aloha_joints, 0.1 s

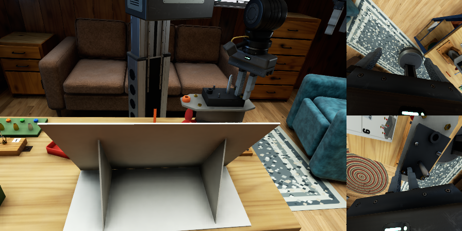R joints 105 10 -122 84 -62 18 71, 577 -128 211, 0 0 -100, -100 -5 0, 17. L joints 123 22 -129 78 -72 35 141, 608 281 368, 0 0 -100, 0 -100 0, 110. Torso joints 813. Base. Camera 899 -651 484, -64 55 -54, 60 79 8
[2.146, 0.387, -2.256, 1.359, -1.252, 0.607, 2.457, 1.00, 1.836, 0.182, -2.127, 1.471, -1.089, 0.309, 1.239, 0.16, 0.813, 0.000, 0.000, 0.000]

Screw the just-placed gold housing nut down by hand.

[2.146, 0.387, -2.256, 1.360, -1.252, 0.607, 2.457, 1.00, 1.883, 0.157, -2.223, 1.495, -0.991, 0.352, 0.730, 0.16, 0.813, 0.000, 0.000, 0.000]
